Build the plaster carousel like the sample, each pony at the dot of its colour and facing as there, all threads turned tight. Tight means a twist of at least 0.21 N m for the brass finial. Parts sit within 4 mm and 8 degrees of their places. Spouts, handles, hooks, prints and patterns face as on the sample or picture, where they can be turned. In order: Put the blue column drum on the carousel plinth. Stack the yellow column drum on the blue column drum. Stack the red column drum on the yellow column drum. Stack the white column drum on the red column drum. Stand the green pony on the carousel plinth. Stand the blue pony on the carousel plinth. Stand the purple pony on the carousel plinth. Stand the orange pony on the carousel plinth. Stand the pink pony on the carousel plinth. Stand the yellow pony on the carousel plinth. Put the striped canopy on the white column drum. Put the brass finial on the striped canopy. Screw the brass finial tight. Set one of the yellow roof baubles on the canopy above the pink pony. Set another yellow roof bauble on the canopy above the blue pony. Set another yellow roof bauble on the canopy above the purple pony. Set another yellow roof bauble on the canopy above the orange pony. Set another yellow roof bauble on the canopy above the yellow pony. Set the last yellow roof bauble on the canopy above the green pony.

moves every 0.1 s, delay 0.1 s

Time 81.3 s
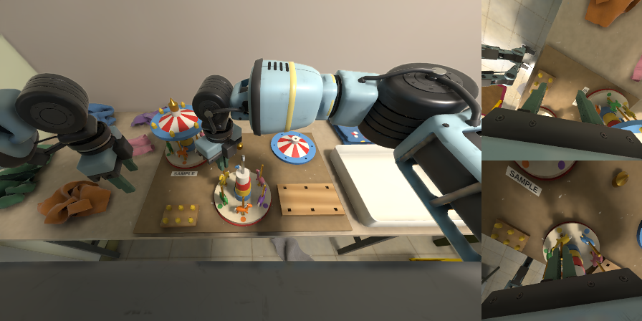C552 R487597325500600501570499572005e561535306 L427589308500600500470500596058e364540265 E500551

R500507500
R500504500
hold
R500500500
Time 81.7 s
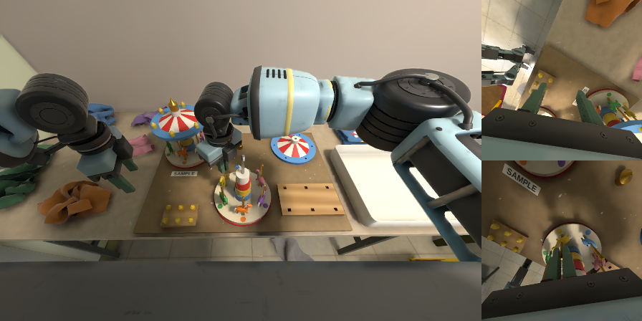C552 R487600325500600501570499572005e561536306 L427589308500600500470500596058e364540265 E500551

hold
R500500500500500500513
hold
hold
hold
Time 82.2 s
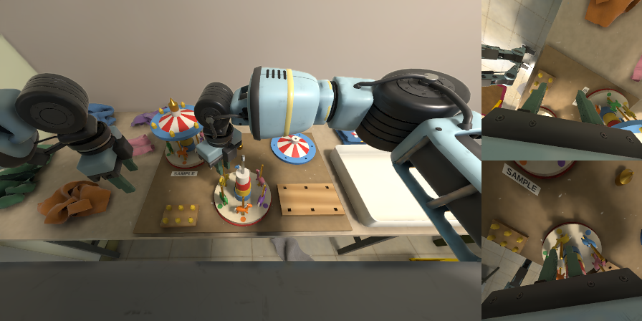C552 R487600325500600501570499572018e561536306 L427589308500600500470500596058e364540265 E500551

hold
hold
hold
hold
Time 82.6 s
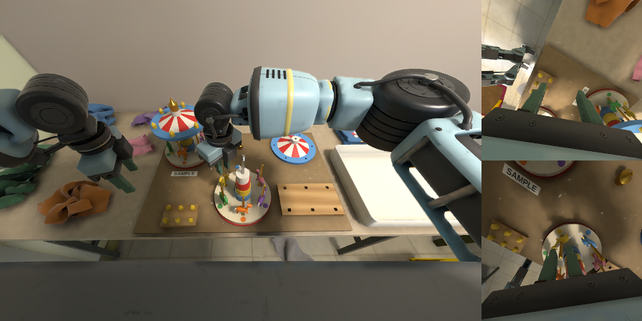C552 R487600325500600501570499572018e561536306 L427589308500600500470500596058e364540265 E500551

hold
hold
hold
hold
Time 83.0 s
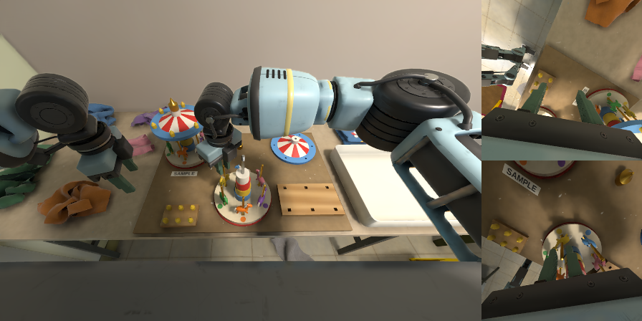C552 R487600325500600501570499572018e561536306 L427589308500600500470500596058e364540265 E500551

hold
hold
hold
hold
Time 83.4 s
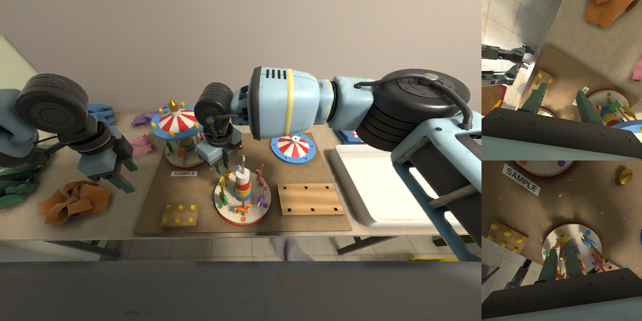C552 R487600325500600501570499572018e561536306 L427589308500600500470500596058e364540265 E500551

hold
hold
hold
hold
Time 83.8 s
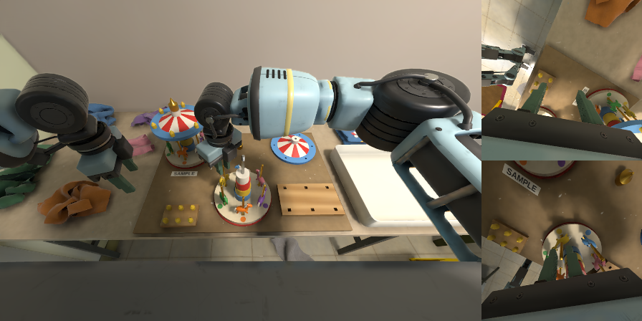C552 R487600325500600501570499572018e561536306 L427589308500600500470500596058e364540265 E500551

hold
hold
hold
hold
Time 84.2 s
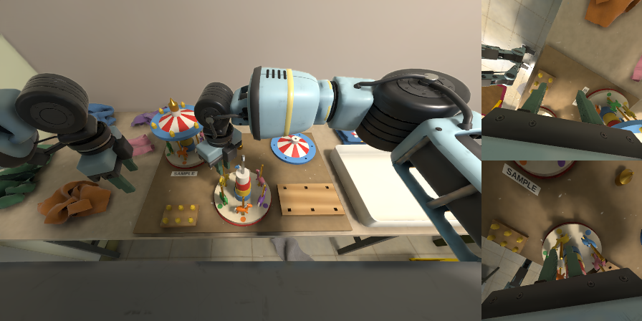C552 R487600325500600501570499572018e561536306 L427589308500600500470500596058e364540265 E500551

hold
hold
hold
hold
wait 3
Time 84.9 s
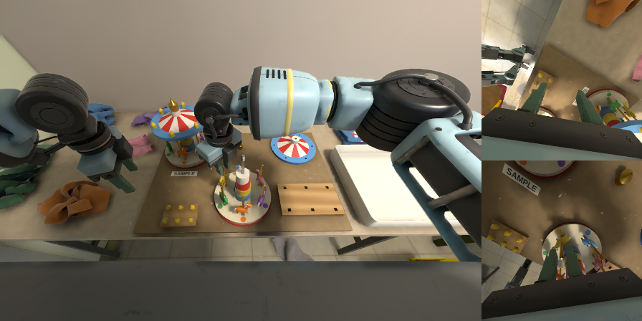C552 R487600325500600501570499572018e561536306 L427589308500600500470500596058e364540265 E500551

R500496500
R500491500
R500485500
R502481501
R507482505500505500500
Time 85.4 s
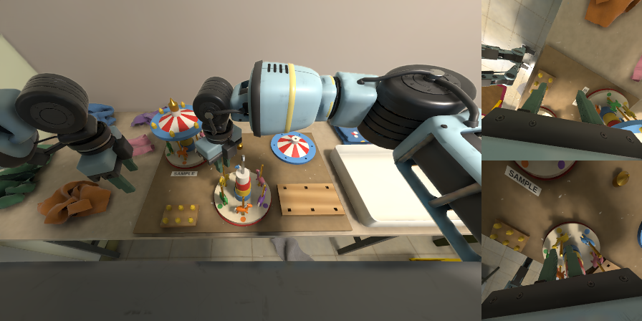C552 R487596325500600502570499572018e561534305 L427589308500600500470500596058e364540265 E500551

R515486511500511500505
R527493520499519500500
R538498528499527500509e526496498
R544503533499532499500e527497497
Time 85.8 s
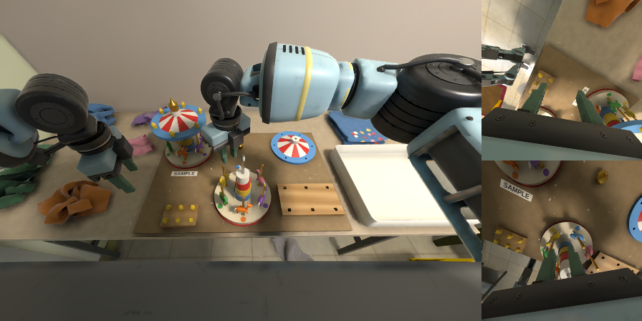C552 R494590330500600501580499560023e566531305 L427589308500600500470500596058e364540265 E500551

R546504535500533499504
R547507535500534500500
R547509534500535500504
R546512534500535500500
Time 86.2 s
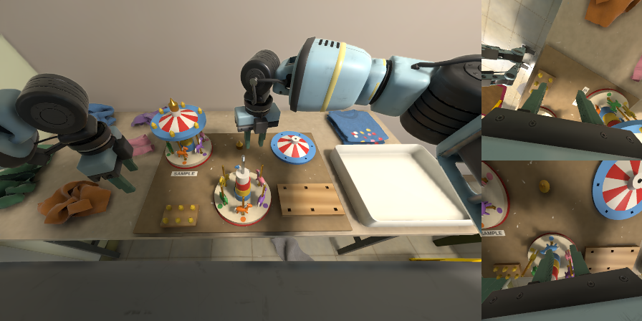C552 R511591342501600501598499521032e578532304 L427589308500600500470500596058e364540265 E500551

R546514534500534500504
R546517534499534500500
R544519533499534499505
R543522532500534499500
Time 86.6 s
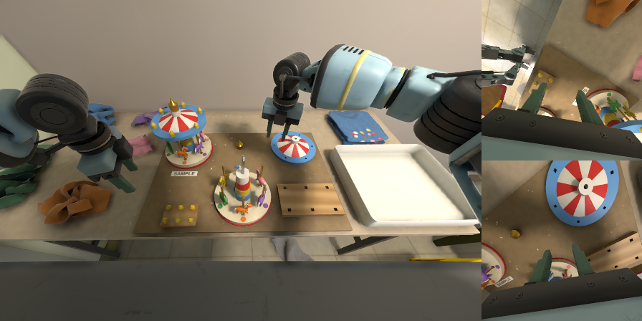C552 R531597357500600500595500469040e585536302 L427589308500600500470500596058e364540265 E500551

R542523532500533500500
R538523528500530500500
R531520523500525500503
R521516516501516499500
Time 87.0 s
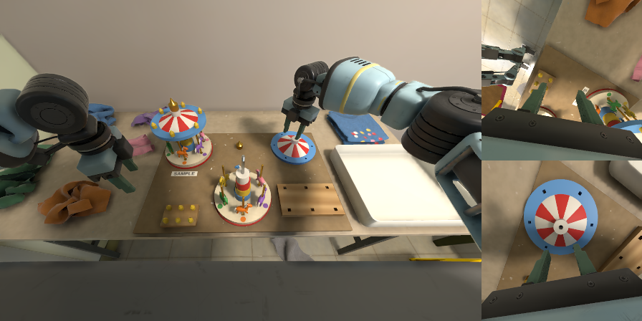C552 R550606370500600499568500427045e584543303 L427589308500600500470500596058e364540265 E500551

R510512508501508499500
R504506503
R501502501500501500500
hold
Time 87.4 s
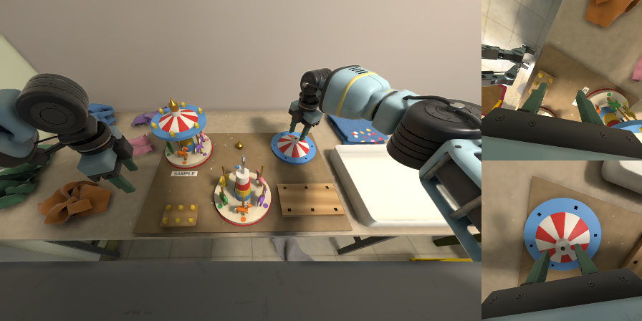C552 R558612376500600500551500414048e581546304 L427589308500600500470500596058e364540265 E500551

hold
hold
hold
R500507499
R501515498
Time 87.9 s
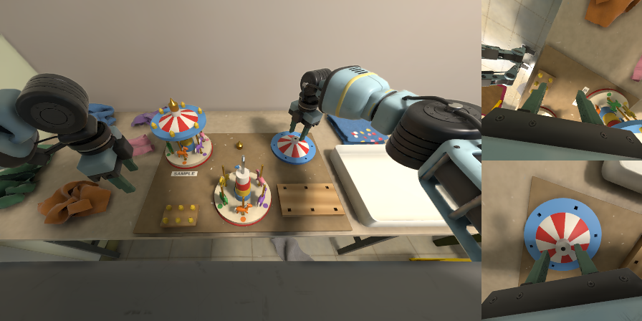C552 R558612376500600500550500414048e580547304 L427589308500600500470500596058e364540265 E500551

R501519498
R501516499500500500470
R500510499
hold
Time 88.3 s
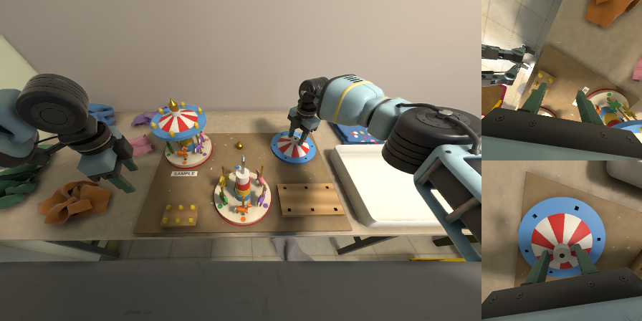C552 R558619376500600500551500414047e580550303 L427589308500600500470500596058e364540265 E500551

hold
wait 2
R500499500
R500491500
R499480499
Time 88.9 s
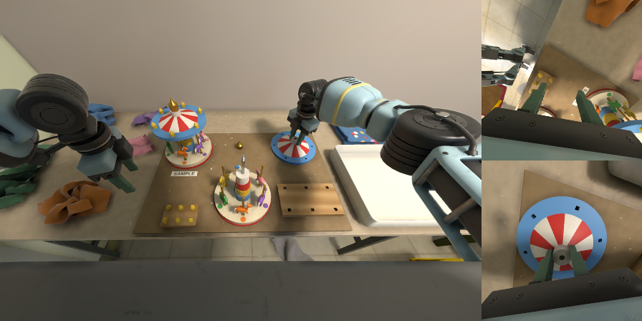C552 R558620375500600500551500414030e580550303 L427589308500600500470500596058e364540265 E500551

R494465495501501500500
R488455487500503500500e517471496
R481449480500506500500e518466495
R476448475500507500500e516467494
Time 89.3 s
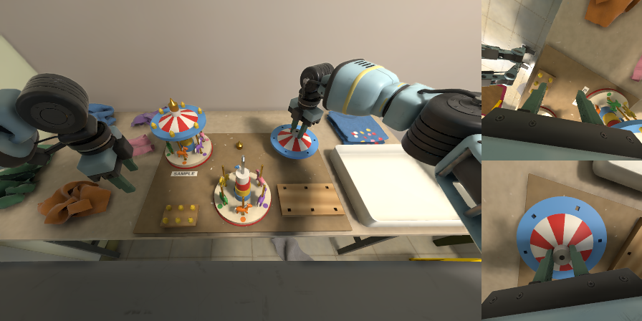C552 R556608373500600500549500413030e585543302 L427589308500600500470500596058e364540265 E500551

R473449471500508500500e512469494
R472446471500508500500e507468493
R472448471500508500500
R471450470500508500500
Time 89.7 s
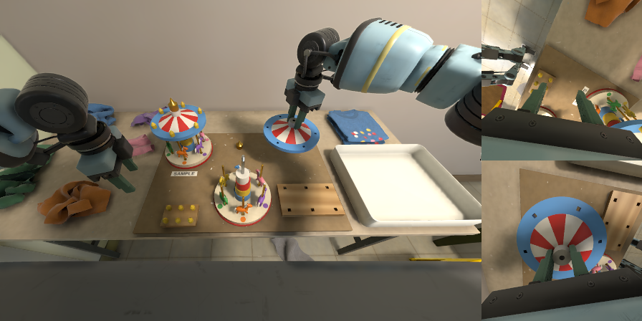C552 R543583360501600500537500407030e590529300 L427589308500600500470500596058e364540265 E500551

R468454467499508501500
R465458464500508501500
R462466460500509500500
R459472457500509500500
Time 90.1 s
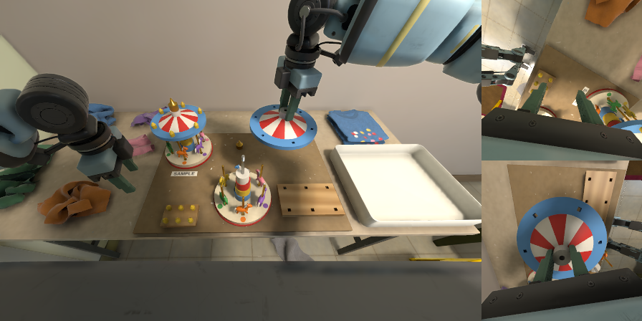C552 R531567347500600500526500404030e589518297 L427589308500600500470500596058e364540265 E500551

R458480456499508500500e483480498
R458487456499508500500e481481498
R460493458500507500500
R465498463500506500500
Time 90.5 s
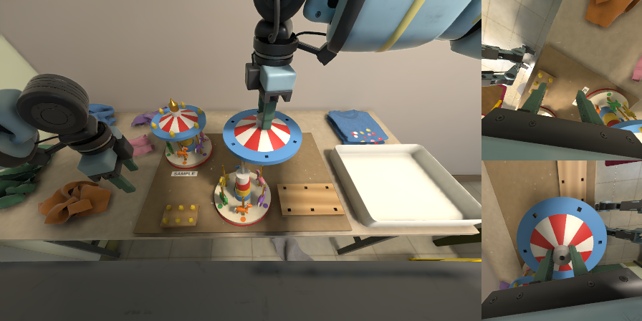C552 R511559326500600500512500401030e583510297 L427589308500600500470500596058e364540265 E500551

R476502475500504500500
R486505486
R495504494499501501500
R499500499
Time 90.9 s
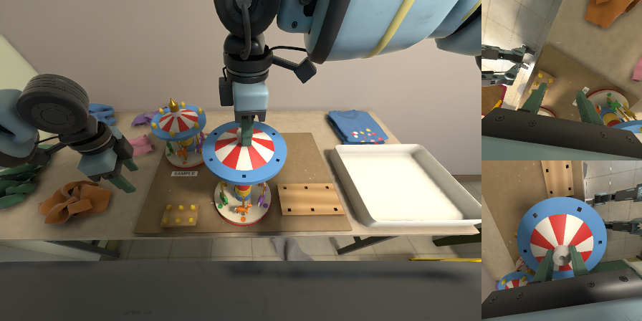C552 R502560317501600500507500400030e576507297 L427589308500600500470500596058e364540265 E500551

R500498501500500500500
hold
R500499500
R500503498501498501500
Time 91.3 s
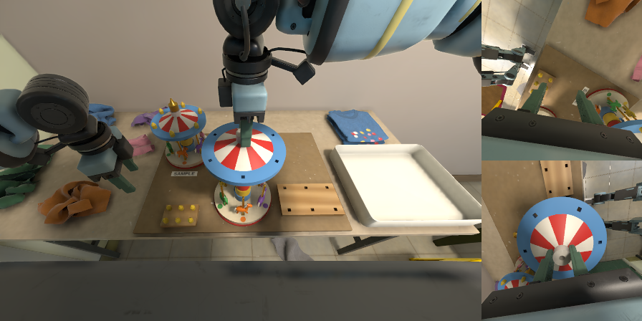C552 R502560317500600500507500400030e576508297 L427589308500600500470500596058e364540265 E500551

R500507497501496501500
R500508498
R500508499500499500500
R500509500
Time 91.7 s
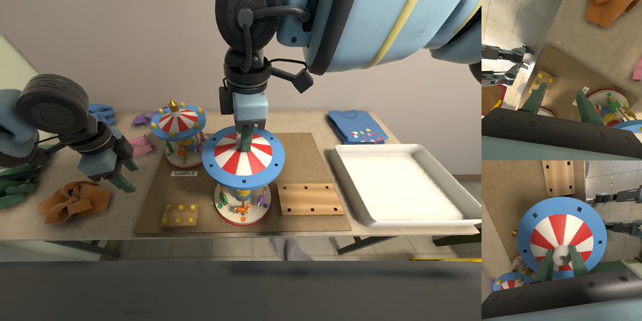C552 R502564316499600501510501401030e576509298 L427589308500600500470500596058e364540265 E500551

R500510500
R500510500
R500509499
R500504500
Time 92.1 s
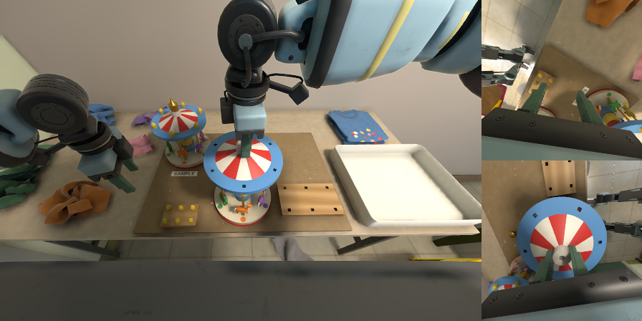C552 R502569316499600501511501401030e577511299 L427589308500600500470500596058e364540265 E500551

R500500500
hold
hold
R500507500
R500516500e499505502
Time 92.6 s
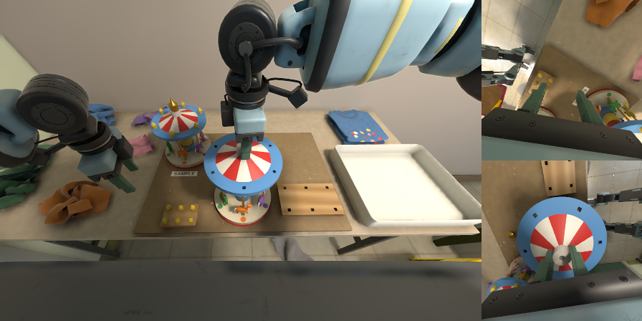C552 R502570316500600501511501401030e577512299 L427589308500600500470500596058e364540265 E500551

R500525499e501509503
R499527499e499511504
R500520500
R500509500
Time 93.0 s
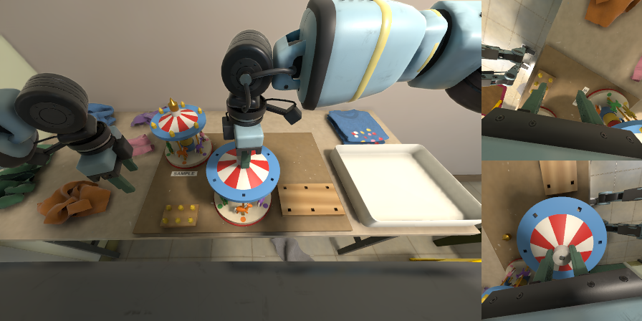C552 R502578316500600501511501401030e577516300 L427589308500600500470500596058e364540265 E500551

R500502500
hold
hold
hold
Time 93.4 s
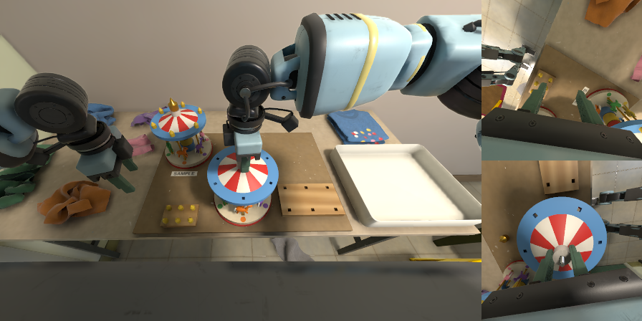C552 R502582316500600501511501401030e576517301 L427589308500600500470500596058e364540265 E500551

R500500499500500500513
hold
hold
R500500500
hold
